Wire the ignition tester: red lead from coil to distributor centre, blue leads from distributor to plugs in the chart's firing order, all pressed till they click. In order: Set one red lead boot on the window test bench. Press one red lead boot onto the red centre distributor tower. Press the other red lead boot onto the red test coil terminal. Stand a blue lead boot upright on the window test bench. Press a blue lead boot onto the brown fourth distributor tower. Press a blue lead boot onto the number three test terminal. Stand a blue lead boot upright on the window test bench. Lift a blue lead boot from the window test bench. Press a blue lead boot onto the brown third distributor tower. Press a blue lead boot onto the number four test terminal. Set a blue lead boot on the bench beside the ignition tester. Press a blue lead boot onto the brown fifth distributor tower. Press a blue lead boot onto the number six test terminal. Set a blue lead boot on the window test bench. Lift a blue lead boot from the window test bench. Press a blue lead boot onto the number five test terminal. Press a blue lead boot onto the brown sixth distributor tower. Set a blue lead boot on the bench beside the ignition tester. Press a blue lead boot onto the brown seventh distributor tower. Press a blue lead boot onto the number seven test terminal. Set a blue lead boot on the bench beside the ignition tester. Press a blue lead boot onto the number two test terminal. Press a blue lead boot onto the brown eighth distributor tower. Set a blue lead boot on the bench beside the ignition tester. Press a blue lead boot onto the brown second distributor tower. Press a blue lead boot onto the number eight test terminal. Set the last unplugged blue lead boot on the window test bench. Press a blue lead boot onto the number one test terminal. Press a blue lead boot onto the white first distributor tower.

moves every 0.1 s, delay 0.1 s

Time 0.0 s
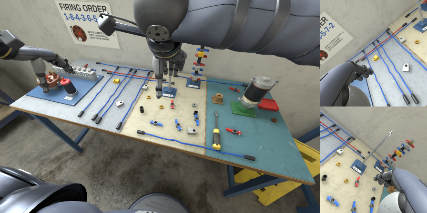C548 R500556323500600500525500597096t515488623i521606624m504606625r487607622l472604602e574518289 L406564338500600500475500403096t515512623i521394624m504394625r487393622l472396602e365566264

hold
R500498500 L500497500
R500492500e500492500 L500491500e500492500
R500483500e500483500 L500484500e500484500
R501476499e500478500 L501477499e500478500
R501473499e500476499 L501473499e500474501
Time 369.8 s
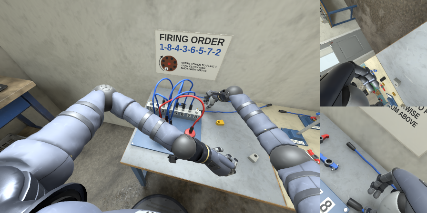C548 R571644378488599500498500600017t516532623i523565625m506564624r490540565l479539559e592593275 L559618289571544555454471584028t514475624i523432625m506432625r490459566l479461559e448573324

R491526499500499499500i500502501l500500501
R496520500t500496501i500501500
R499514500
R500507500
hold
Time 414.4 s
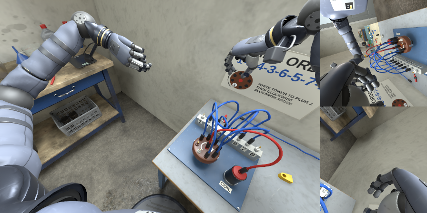C548 R565557338529594520438502579026t515526625i524567626m507567625r490540566l479539559e611564273 L483557354577550540459491591026t515474624i524433625m506432625r490460566l479461560e390560306

R516518504498509503500i500501500 L498507494
R521523506498511503500 L497509493502500500500i500499500
R526528508498514504500 L496513491502500500500
R531532509498517505500 L495515490503500500500
R533533509498518506500 L495515489503500500500
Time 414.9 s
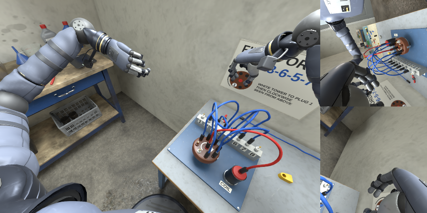C548 R577571341525596510458502591028t514525625i524569626m507568625r490540566l479539559e615572266 L481563350577549542459488590028t515475624i524431626m506431626r490460566l479461560e385562302

R534532509498518506500 L495514489502500500500
R533532509499517506500 L495514489502500500500
R533532509499517506500 L495515490502500500500
R533531509499518506500 L495515490503500500500
R533530509500518506500 L495514490503500500500
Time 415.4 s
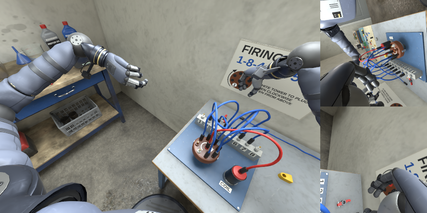C548 R593586346516599501487501599028t514525625i524569626m507568625r490540566l479539559e617579258 L479570345576547544458484590028t515475624i524431626m506431626r490460566l479461560e379564295

R533531509501518506500 L495514490
R534531508501518506500 L495514490502501499500
R534532508501517505500 L495515489503500499500
R533532508502517505500 L495515489503500500500
R531534508502517505500 L494515489502500500500
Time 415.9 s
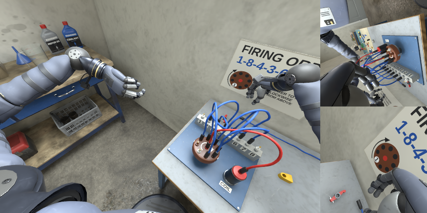C548 R612605350503600499523501597028t514525625i524569626m507568625r490540566l479539559e617585253 L476579339577544546458479589028t515475624i524431626m506431626r490460566l479461560e374563287

R530536508502516505500 L494515490502500500500
R527540507502515505500 L495516489503500500500
R523542506502513504500 L495516489503500500500
R518539504502510502500 L495514490502500500500
R513534503502507501500 L496511491502500500500
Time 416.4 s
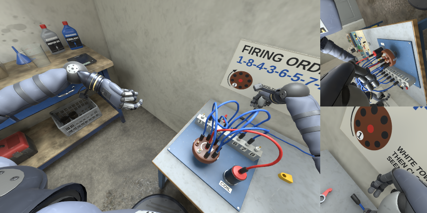C548 R625624354495600501545501589028t514525625i524569626m507568625r490540566l479539559e614592252 L473586334577542549458476587028t515475624i524431626m506431626r490460566l479461560e370561280

R507527502501504501500 L497509493
R503520501501502501500 L497506496501501500500
R502510500 L499503498
R501503500
R500499500 L500500500
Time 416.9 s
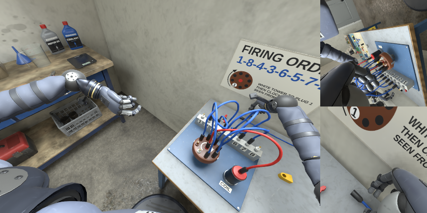C548 R628635355494600504550500586028t514525625i524569626m507568625r490540566l479539559e612595252 L472590332577541549459474587028t515475624i524431626m506431626r490460566l479461560e368560278

hold
hold
hold
R500506503501503499500t501502500i500498500m500499500
R499513508502507498500
R498522512503511498500
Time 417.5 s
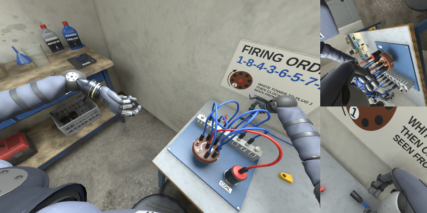C548 R628637356495600505553499585027t515526625i524568626m507568625r490540566l479539559e611596253 L472590332577541549459474587028t515475624i524431626m506431626r490460566l479461560e368560278

R498527515504514497500 L500500500
R498529513503512497500e484508512
R498526509502508498500
R500520504501504499500
R500515501501502499500
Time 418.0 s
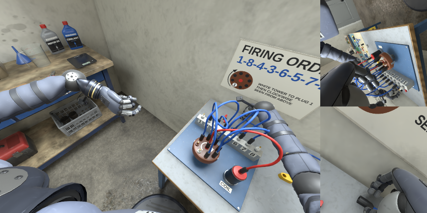C548 R627650362500600510568493573025t515527625i524567626m507567625r490540566l479539559e603600258 L472590332577541549459474587028t515475624i524431626m506431626r490460566l479461560e368560278

R499508499
R498503498
R497500497
R497500496t500499500
R498500496499500501500
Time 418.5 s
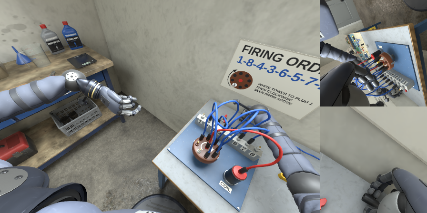C548 R626653361501599511569492572024t515528624i524567626m507567625r490540566l479539559e603602257 L472590332577541549459474587028t515475624i524431626m506431626r490460566l479461560e368560278

R498500497498500502500
R500501499497500502500
R501501501497500503500
R502501502497500503500
R502501502498500502500
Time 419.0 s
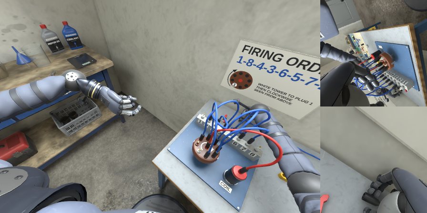C548 R626654360496600506569498572026t515526625i524567626m507567625r490540566l479539559e602600259 L472590332577541549459474587028t515475624i524431626m506431626r490460566l479461560e369560278

hold
R500500501499500501500
hold
hold
hold
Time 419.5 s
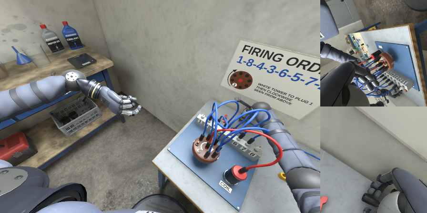C548 R626654361495600504569500572025t515526625i524567626m507567625r490540566l479539559e602599261 L472590332577541549459474587028t515475624i524431626m506431626r490460566l479461560e368560278

hold
Rt500506500i500494500m500495500
hold
Ri500494500
Rt500505500i500494500m500495500
Rt500505500i500494500m500495500
Rt500504499i500497499m499499500
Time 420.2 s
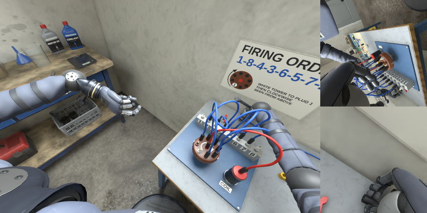C548 R626654361495600505569500573014t515532625i524560626m507562626r490540566l479539559e602599261 L472590332577541549459474587028t515475624i524431626m506431626r490460566l479461560e368560278

Rt501512495i499494497m499496497r500500498l500501498
Rt502521492i498490496m499492496r500500497l500500497
Rt502523491i498489495m500490495l501500497
Ri498488496r500500497l501501497
Rm499490496r500500497l501501497
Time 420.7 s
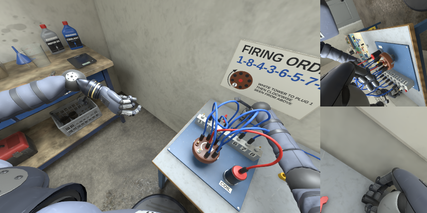C548 R626654361495600504569500573011t515534624i524559625m507561625r490540563l479539556e602599261 L472590332577541549459474587028t515475624i524431626m506431626r490460566l479461560e368560278

hold
Rr500500497l500500498
hold
Rt503522492i497488495r499501497l500500498
R500498499501500500500 L501500500
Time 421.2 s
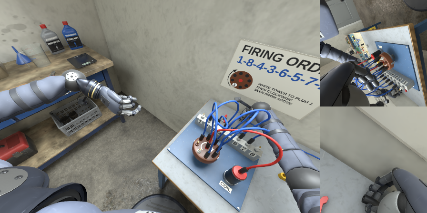C548 R626654361495600504569500573011t515534624i524559626m506561625r490540559l479540553e602599261 L472590332577541549459474587028t515475624i524431626m506431626r490460566l479461560e368560278

R500494499 L502501499499500501500
R501489499503500501500r500501499l500501499 L503501498
R501484499504500503500 L504502497499501502500
R501481498506500504500 L505502497498502503500e503500507
R501478498507501504500r500501499l500501499 L505502497498502503500e503500507
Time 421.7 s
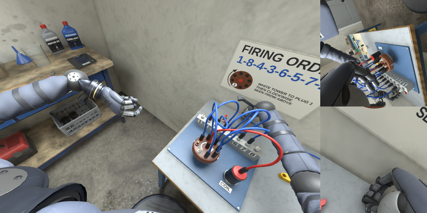C548 R627647361492599511569498572011t515534624i524559625m506561625r490542557l478541551e605600257 L474591331577544547461475588028t515475624i524431626m506431626r490460566l479461560e370560280

R501475498509501505500 L506503497498501503500e504503507
R501471498510501506500 L507504495497501504500
R502467497512501507500 L507503495497502504500
R501464496514501508500 L507503495497502504500
R502460496515502509500 L507504495497501504500
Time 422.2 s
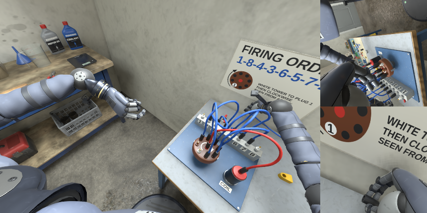C548 R627631360481593531571491570011t515534624i524559625m506561625r490542556l478542551e610600248 L477593328575551542465476591028t515475624i524431626m506431626r490460566l479461560e372563284

R502459496515502509500 L507504495497501503500
R501459496515502509500e509499482 L507503496497501503500
R501458495515502508500e508498484 L506502496498501503500
R502456496515503508500e506499487 L506503496498501503500
R502454496515503508500 L506503496498501502500
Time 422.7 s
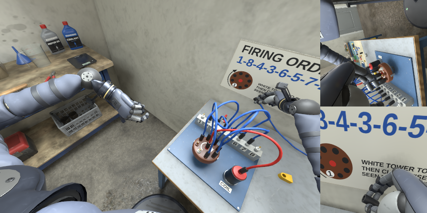C548 R627605359469575559577483562011t515534624i524559625m506561625r490542556l478542551e614600239 L481595326572558538468479593028t515475624i524431626m506431626r490460566l479461560e375565288

R501452496514503507500 L506503496498500502500
R501451495513503506500 L506502496498500503500
R500449495512504505500 L506502496497501503500
R500447496511504504500 L506503496497501502500
R500448496510503503500 L506503496498501502500
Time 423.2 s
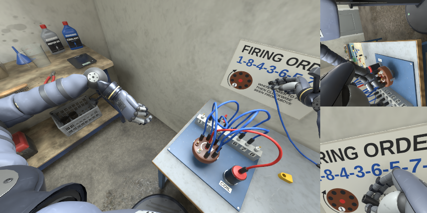C548 R627580357467558575582478553011t515534624i524559625m506561625r490542556l478542551e615599239 L484596324570562535470482594028t515475624i524431626m506431626r490460566l479461560e378567292

R500449495509503503500 L506503495498501503500
R501452495508502503500 L507503495497501504500
R501457494507500502500e506488506 L508504494497501504500
R501463493506498502500e508487502 L509504494497501504500
R501466492505496502500 L509504494497500504500
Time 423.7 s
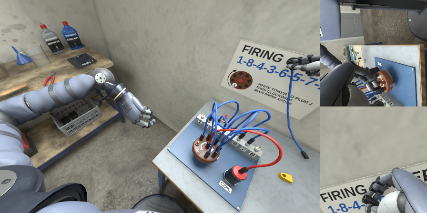C548 R628553354465544583584475549011t515534624i524559625m506561625r490542556l478542551e618594242 L488599320566569530473485595028t515475624i524431626m506431626r490460566l479461560e382569296

R501470490503495502500 L509505493496500504500
R501473489502493502500 L508505493496501505500
R501476488501491502500 L508505493497500505500
R502478486500489502500 L508505493497500505500
R503479483499487501500 L508505492497500505500
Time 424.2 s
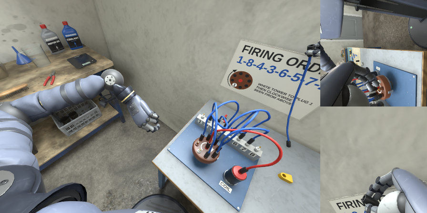C548 R628541348453541578577476559011t515534624i524559625m506561625r490542556l478542551e623586241 L492602317560576525474488596028t515475624i524431626m506431626r490460566l479461560e387571301

R503480481499485501500 L507505492496499505500
R503479480498484501500 L506505493497498504500
R502477480498483501500 L505505494497498503500
R501475479497483500500 L504505494497499503500
R501475479497483499500 L504504494498499503500
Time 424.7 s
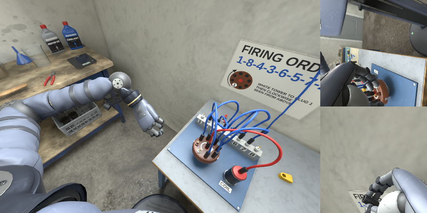C548 R628529337432543559557480580011t515534624i524559625m506561625r490542556l478542551e627576241 L495605313554582522473492596028t515475624i524431626m506431626r490460566l479461560e391572305

R501476479497483499500 L505503494498499503500
R500478479497482499500 L505503494497499503500
R498480480497482498500 L506503495497499503500
R495482483497482499500 L507503496498500502500
R493484485498483499500 L508503497498501501500
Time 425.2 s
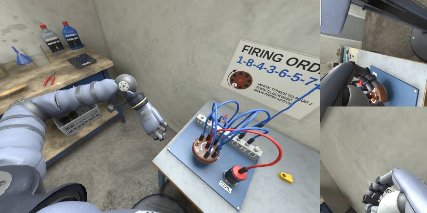C548 R627518325417547532527484595011t515534624i524559625m506561625r490542556l478542551e628562248 L498607310549585519472495596028t515475624i524431626m506431626r490460566l479461560e395573308

R492486486498484499500 L508502497497502501500
R492490488498486499500 L507501498497502500500
R493492491498488499500 L507500499498502500500
R493494493498490499500 L507500499499502500500
R493495495499492499500 L506500499499502500500
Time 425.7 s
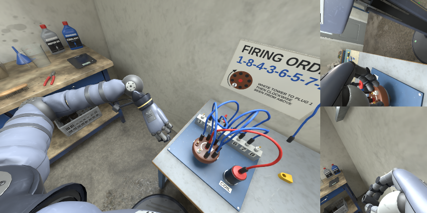C548 R623512318413549509503487599011t515534624i524559625m506561625r490542556l478542551e626552253 L502607309549586514476498597028t515475624i524431626m506431626r490460566l479461560e400575310

R493496496499494500500e500493501 L505500500499502499500
R494496497499495501500e501493498 L504499500499501499500e502500502
R497497498e501495498 L503500499499501499500e502499502
R499498499500499500500
hold
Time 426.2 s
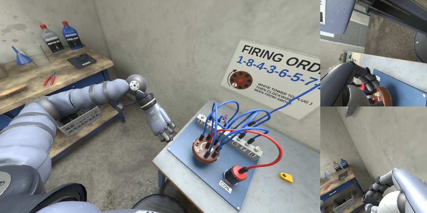C548 R620511317413548502495488599011t515534624i524559625m506561625r490542556l478542551e626549254 L504607309550586511478500598028t515475624i524431626m506431626r490460566l479461560e402575311

hold
hold
hold
B500500499
B497500492
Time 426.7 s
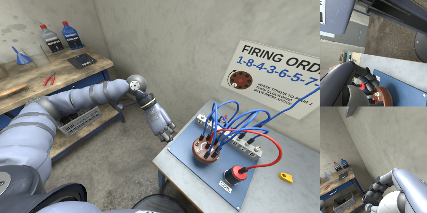C548 R620511317413548502495488599011t515534624i524559625m506561625r490542556l478542551e626549254 L504608309550586511478500597028t515475624i524431626m506431626r490460566l479461560e402575311

B492500478
B487500461
R502499494 L501498497 B483501447
L502498497 B480501436
B478502430
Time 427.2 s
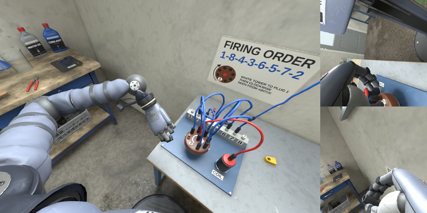C548 R621511316412548502495488599011t515534624i524559625m506561625r490542556l478542551e626549253 L504607309550586511478500598028t515475624i524431626m506431626r490460566l479461560e402575311

R500499499 L500500500 B477502426
B476502426
B477502431
B479501438
B483501448
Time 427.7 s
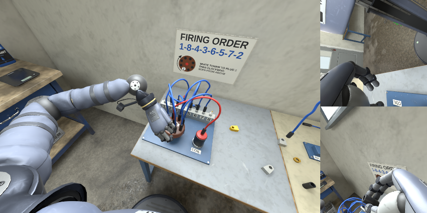C548 R621511316412548502495488599011t515534624i524559625m506561625r490542556l478542551e626549254 L504607309550586511478500598028t515475624i524431626m506431626r490460566l479461560e402575312

R498500503 B487501460
B492501474
R498501503 B496501490
R497500503 L498500501
hold
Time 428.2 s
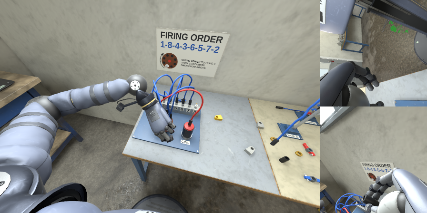C548 R620511316412548502495488599011t515534624i524559625m506561625r490542556l478542551e626549254 L504607309550586511478500597028t515475624i524431626m506431626r490460566l479461560e402575312

hold
hold
R501500499
L500500500
hold
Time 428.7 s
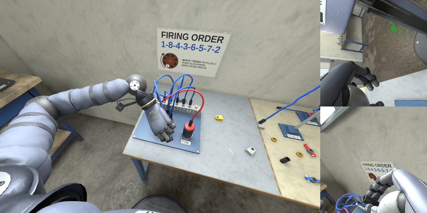C548 R620511317413548502495488599011t515534624i524559625m506561625r490542556l478542551e626549254 L504607309550586511478500597028t515475624i524431626m506431626r490460566l479461560e402575311

hold
Rt503521492i497487495m500490495r500501500
B500500500
hold
hold
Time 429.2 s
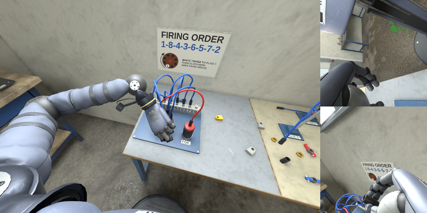C548 R620511317413548502495488599011t515534624i522559625m506560624r490543556l478542551e626549254 L504607309550586511478500597028t515475624i524431626m506431626r490460566l479461560e402575311

hold
hold
hold
hold
hold
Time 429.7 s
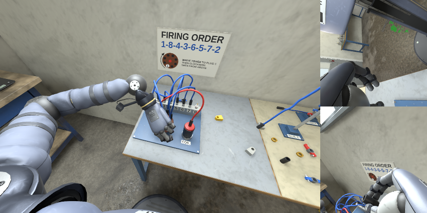C548 R620511317413548502495488599011t515534624i522559625m506560624r490543556l478542551e626549254 L504607309550586511478500597028t515475624i524431626m506431626r490460566l479461560e402575311

hold
hold
R496500500501499501500 L503501497501499499500t500506500i500495500m500494500
R491501500 L506503494502499498500t500514500i500487500m500486500
R487502499502498502500 L510505491504499497500t500517500i500483500m500483500
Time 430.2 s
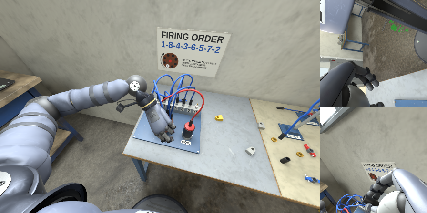C548 R619511317412548501494487599011t515534624i522559625m506560624r490543556l478542551e626551254 L505608308551585513477499597039t515480625i524426626m506426626r490460566l479461560e402576311

R483502498504497503500 L513506490505499495500t500513500
R478504496504496503500 L518507488506498494500
R474506495504494503500 L521509486507498493500
R471507493505493504500 L523509484509498491500
R468508491506492505500 L525509482509498490500
